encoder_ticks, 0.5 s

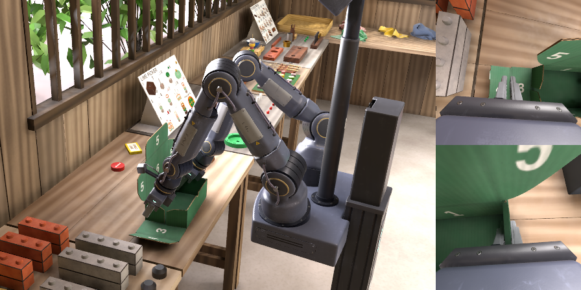R joints -30 63 -15 107 37 -20 -27, 525 -29 29, 56 9 -83, 16 -99 0, 9. L joints 1 29 -21 124 -33 -5 21, 458 294 109, 48 -3 -88, 13 -99 11, 7. Torso joints 525. Base. Camera -311 1539 1030, 36 -83 -42, -90 -42 6
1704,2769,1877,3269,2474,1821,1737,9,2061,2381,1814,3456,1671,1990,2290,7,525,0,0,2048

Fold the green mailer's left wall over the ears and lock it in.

1715,2777,1891,3274,2459,1793,1747,7,2464,2407,2207,3243,1745,2451,2087,8,524,0,0,2048
